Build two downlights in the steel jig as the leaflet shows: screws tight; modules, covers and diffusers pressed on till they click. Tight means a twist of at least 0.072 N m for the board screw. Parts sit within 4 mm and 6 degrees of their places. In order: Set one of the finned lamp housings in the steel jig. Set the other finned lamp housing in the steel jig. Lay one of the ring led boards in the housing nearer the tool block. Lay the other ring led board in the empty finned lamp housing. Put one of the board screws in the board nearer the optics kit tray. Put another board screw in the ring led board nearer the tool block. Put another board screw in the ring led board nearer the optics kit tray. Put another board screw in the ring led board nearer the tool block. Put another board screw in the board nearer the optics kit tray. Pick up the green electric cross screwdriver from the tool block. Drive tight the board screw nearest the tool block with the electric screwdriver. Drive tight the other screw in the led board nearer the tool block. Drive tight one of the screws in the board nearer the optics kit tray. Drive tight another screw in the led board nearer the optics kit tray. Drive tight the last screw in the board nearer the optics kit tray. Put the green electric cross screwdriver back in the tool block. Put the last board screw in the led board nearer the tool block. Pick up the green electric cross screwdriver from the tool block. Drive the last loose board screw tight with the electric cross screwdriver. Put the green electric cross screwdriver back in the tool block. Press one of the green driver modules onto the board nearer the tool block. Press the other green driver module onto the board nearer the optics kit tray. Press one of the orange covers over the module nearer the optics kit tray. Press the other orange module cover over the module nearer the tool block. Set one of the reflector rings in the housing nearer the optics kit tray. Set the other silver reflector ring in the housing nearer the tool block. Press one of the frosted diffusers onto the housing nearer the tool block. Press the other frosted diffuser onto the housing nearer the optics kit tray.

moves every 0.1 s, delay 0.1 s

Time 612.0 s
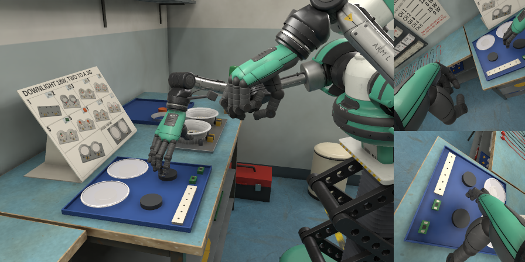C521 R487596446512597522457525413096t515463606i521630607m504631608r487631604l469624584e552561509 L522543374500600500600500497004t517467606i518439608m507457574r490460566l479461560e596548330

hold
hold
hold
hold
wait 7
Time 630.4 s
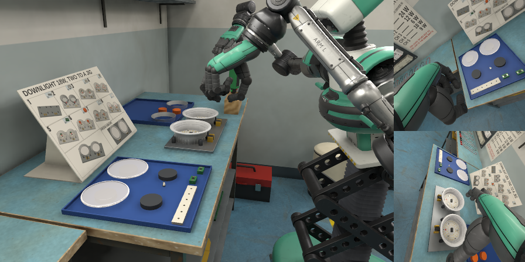C521 R537541558501600500438500422096t515463606i521629607m504631608r487631604l469624584e603550601 L512543408500600500599500489004t517467606i518439608m507457574r490460566l479461560e584548355

B511436468
B510440469
B509446472
B508455477
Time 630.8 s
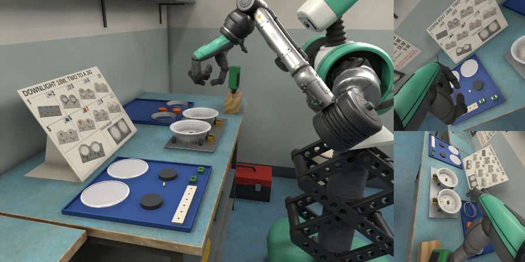C521 R543541590500600499432500427096t515463606i521629607m504631608r487631604l469624584e613550630 L506543443500600500598500481004t517467606i518439608m507457574r490460566l479461560e572548387

B507465483
B504478489
hold
hold
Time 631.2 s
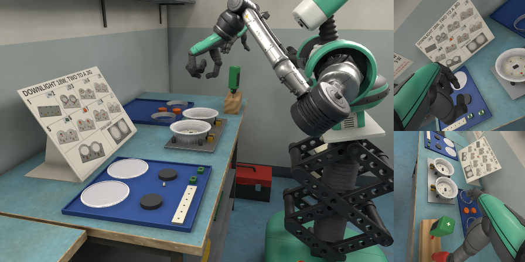C521 R548542612500600499428499431096t515463606i521629607m504631608r487631604l469624584e621550647 L503543466500600500597500476004t517467606i518439608m507457574r490460566l479461560e566548406

hold
hold
hold
hold
